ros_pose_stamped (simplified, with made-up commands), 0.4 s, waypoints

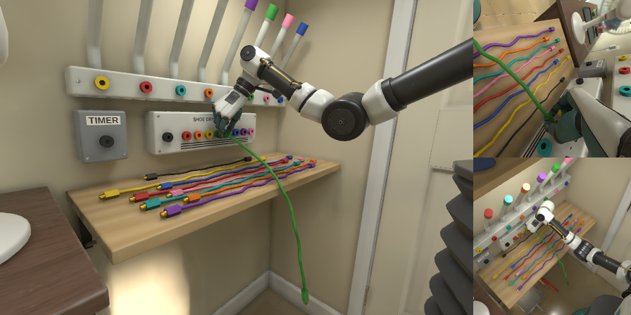R 647 -410 903, 37 -36 -86, 31 92 -26, 2, tips 17 36 123, 16 61 125, 7 45 62, -10 44 56, -22 42 50. Base. Camera 328 265 979, 37 -91 -20, -92 -38 3
pose: {position: {x: 0.6469, y: -0.4096, z: 0.9034}, orientation: {x: 0.124, y: 0.955, z: -0.161, w: 0.215}}
gripper: {position: 0.0021}
thumb: {thumb_x: 0.0168, thumb_y: 0.0359, thumb_z: 0.1233}
index: {index_x: 0.0157, index_y: 0.0607, index_z: 0.1255}
middle: {middle_x: 0.0070, middle_y: 0.0453, middle_z: 0.0625}
ring: {ring_x: -0.0100, ring_y: 0.0437, ring_z: 0.0558}
little: {little_x: -0.0220, little_y: 0.0424, little_z: 0.0502}
base: {forward: 0.0000, left: 0.0000, turn_left: 0.000}

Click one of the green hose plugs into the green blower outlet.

pose: {position: {x: 0.6399, y: -0.4082, z: 0.9034}, orientation: {x: 0.124, y: 0.955, z: -0.162, w: 0.215}}
gripper: {position: 0.0000}
thumb: {thumb_x: 0.0170, thumb_y: 0.0643, thumb_z: 0.1098}
index: {index_x: 0.0216, index_y: 0.0292, index_z: 0.1094}
middle: {middle_x: 0.0069, middle_y: 0.0455, middle_z: 0.0624}
ring: {ring_x: -0.0103, ring_y: 0.0431, ring_z: 0.0550}
little: {little_x: -0.0215, little_y: 0.0421, little_z: 0.0505}
base: {forward: -0.0001, left: -0.0002, turn_left: -0.001}
